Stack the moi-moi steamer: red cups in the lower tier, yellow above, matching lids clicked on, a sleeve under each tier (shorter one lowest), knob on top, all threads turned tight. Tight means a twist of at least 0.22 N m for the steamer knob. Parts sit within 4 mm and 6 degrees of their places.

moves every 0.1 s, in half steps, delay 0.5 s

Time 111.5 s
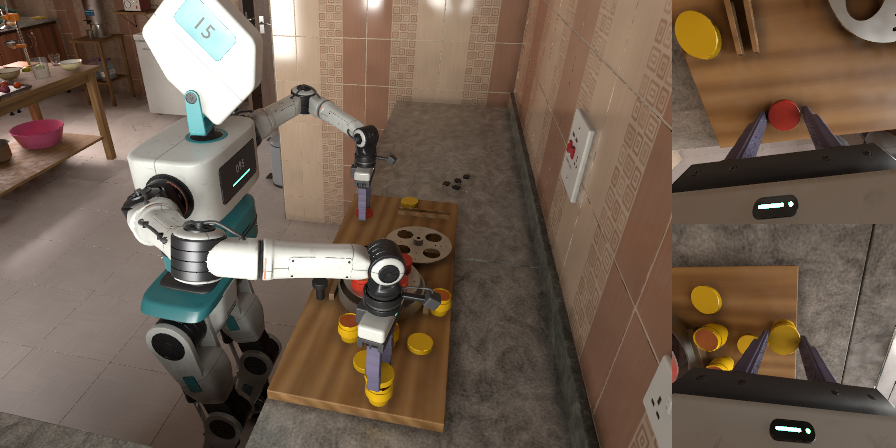C531 R520688414500600500461500408057e446612409 L522703600500600500479500402057e472623654

L500484498
L496472486
L494464470e515480488
L492460449
L487460429
L484462415
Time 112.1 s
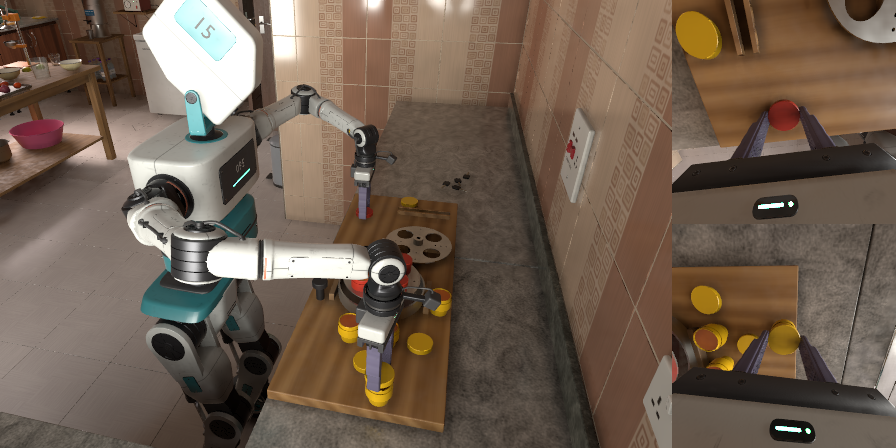C531 R520688414500600500461500408057e446612409 L522702600500600500479500402057e472623654

L485464407
L485468405e553462439
L484472403
L484474403
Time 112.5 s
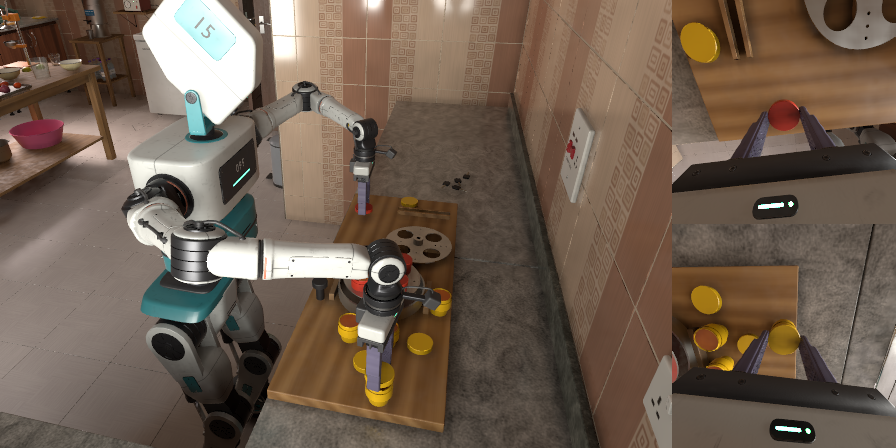C531 R520687414500600500461500408057e446612409 L521694591500600500479500402057e478618650

L486476401
L486478401e541470419
L488480401
L490482400
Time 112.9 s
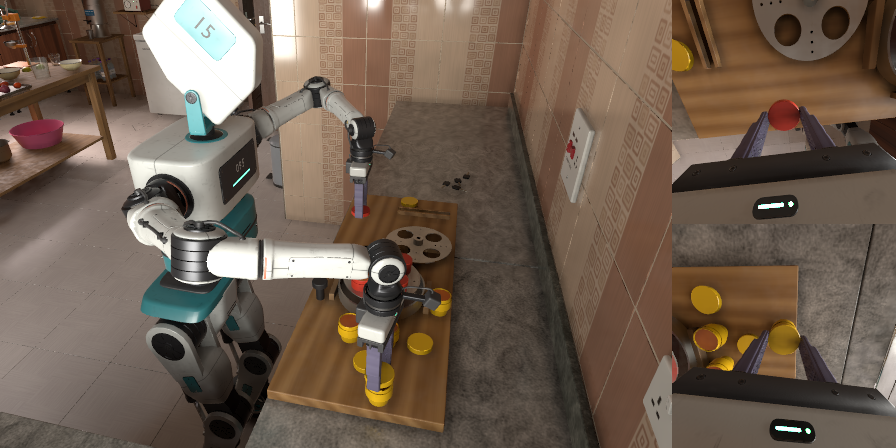C531 R520688414500600500461500408057e446612409 L517686571500600501479501402057e489610637

L490484400
L490484400
L492486400e513486404
L496488400e506488403
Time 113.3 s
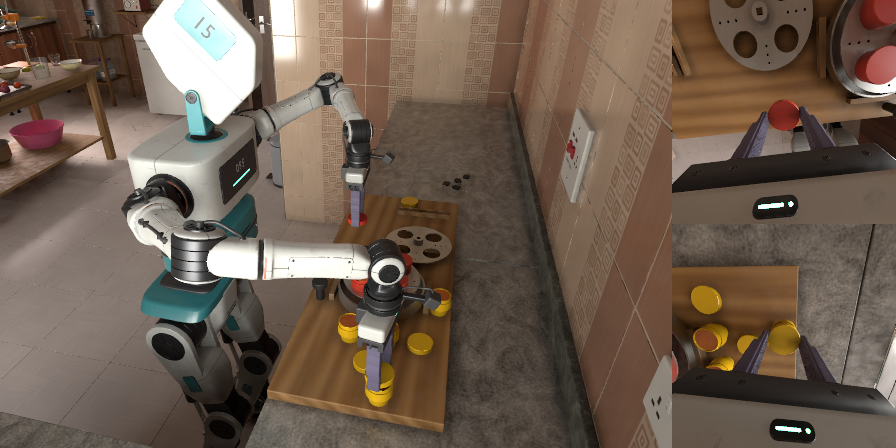C531 R520687414500600500461500408057e446612409 L514681549500600501479501402057e499604618

L498490400e502496403
L502496399e498504402
L506502401
L512508414
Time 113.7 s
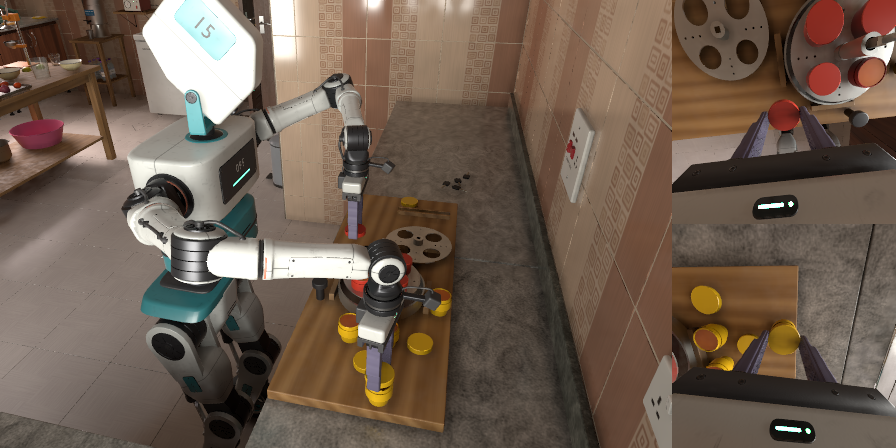C531 R520688414500600500461500408057e446612409 L512677526499600501479501402057e504601597

L518512429
L518514451
L519512472
L513508488
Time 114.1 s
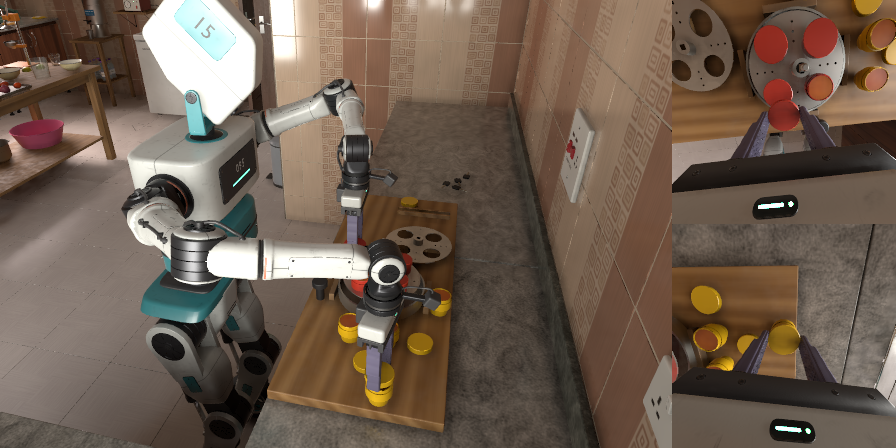C531 R520687414500600500461500408057e446612409 L511676504499600501479501402057e503602575

hold
hold
hold
hold
